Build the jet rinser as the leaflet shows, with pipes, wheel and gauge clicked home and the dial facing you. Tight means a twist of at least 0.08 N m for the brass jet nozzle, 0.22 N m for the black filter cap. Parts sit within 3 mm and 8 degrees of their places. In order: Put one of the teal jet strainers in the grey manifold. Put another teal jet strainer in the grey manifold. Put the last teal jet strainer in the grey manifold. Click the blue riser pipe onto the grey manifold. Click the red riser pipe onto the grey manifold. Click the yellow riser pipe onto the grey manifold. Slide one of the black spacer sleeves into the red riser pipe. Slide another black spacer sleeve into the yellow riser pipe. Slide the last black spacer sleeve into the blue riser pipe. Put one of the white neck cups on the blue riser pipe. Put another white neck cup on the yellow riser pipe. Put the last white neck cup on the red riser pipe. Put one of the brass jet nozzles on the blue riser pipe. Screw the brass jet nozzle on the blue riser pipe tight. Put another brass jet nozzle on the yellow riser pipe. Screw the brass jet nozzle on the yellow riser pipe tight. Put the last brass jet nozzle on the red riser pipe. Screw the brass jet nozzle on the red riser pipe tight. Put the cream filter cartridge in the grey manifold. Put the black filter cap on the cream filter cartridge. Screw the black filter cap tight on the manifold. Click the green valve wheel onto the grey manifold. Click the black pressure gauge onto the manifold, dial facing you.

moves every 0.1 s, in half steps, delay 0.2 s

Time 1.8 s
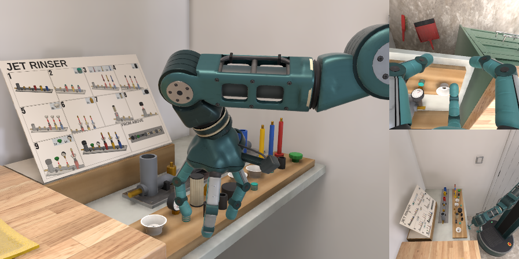C514 R513572395490599501417492444060t500454653i530517653m470517653e569507373

R522490482503462497500t500513499i494497499m506497499
R523488480503462497500t500513499i496498499m504498499
R526486477503462497500t500505498i493496497m507496497
R527484479501464496500t500514494i479488489m521488489
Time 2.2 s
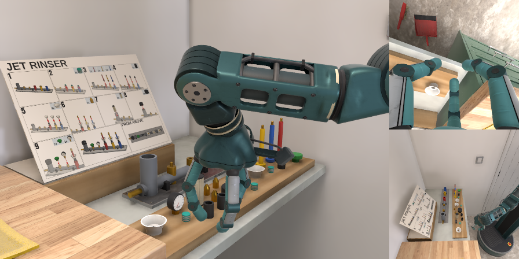C514 R518570391491600500435495424035t500470652i521512652m479512652e577513370

R528484477501464496500t500503501i500500501m500500501
R528482474501462496500t500500502
R530482473501462496500t500495502i508505504m492505504
R530480473501462496500t500500501i505503502m495503502
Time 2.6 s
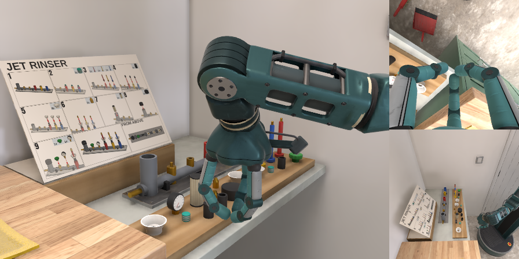C514 R523566386494600500457497410021t500477652i515508651m485508651e585517367

R530480473501464496500
R530480473501464496500
R530480473500462497500
R528478474500462497500
